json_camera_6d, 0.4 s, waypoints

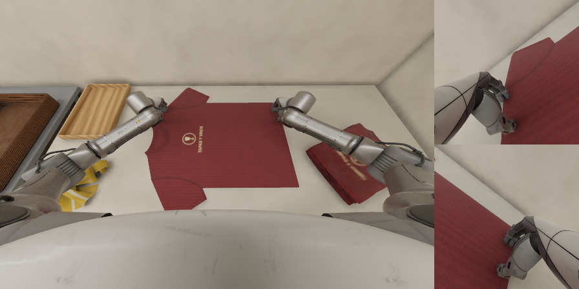R 321 -162 847, 0 48 88, 0 -88 48, 49, tips 13 18 134, 25 83 135, 7 83 135, -11 84 131. L -291 -161 847, 0 48 88, 0 88 -48, 49, tips 13 -18 134, 25 -84 136, 6 -83 135, -11 -84 131. Base. Head 0 60. Camera 674, 0 -49 -87
{"right": {"position": [0.321, -0.162, 0.847], "rotation": [-1.000, 0.001, 0.000, -0.001, -0.878, 0.478], "gripper": 0.049, "thumb": [0.013, 0.018, 0.134], "index": [0.025, 0.083, 0.135], "middle": [0.007, 0.083, 0.135], "ring": [-0.011, 0.084, 0.131]}, "left": {"position": [-0.291, -0.161, 0.847], "rotation": [1.000, 0.001, -0.001, -0.002, 0.878, -0.479], "gripper": 0.049, "thumb": [0.013, -0.018, 0.134], "index": [0.025, -0.084, 0.136], "middle": [0.006, -0.083, 0.135], "ring": [-0.011, -0.084, 0.131]}, "base": [0.000, 0.000, 0.000], "head": [0.001, 1.052]}

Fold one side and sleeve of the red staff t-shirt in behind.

{"right": {"position": [0.321, -0.160, 0.851], "rotation": [-1.000, 0.001, 0.000, -0.001, -0.880, 0.475], "gripper": 0.038, "thumb": [0.014, 0.023, 0.134], "index": [0.025, 0.078, 0.135], "middle": [0.007, 0.077, 0.135], "ring": [-0.011, 0.077, 0.131]}, "left": {"position": [-0.291, -0.160, 0.850], "rotation": [1.000, 0.001, -0.001, -0.001, 0.879, -0.476], "gripper": 0.038, "thumb": [0.014, -0.023, 0.134], "index": [0.025, -0.076, 0.136], "middle": [0.006, -0.077, 0.135], "ring": [-0.011, -0.078, 0.131]}, "base": [0.000, 0.000, 0.000], "head": [0.000, 1.052]}
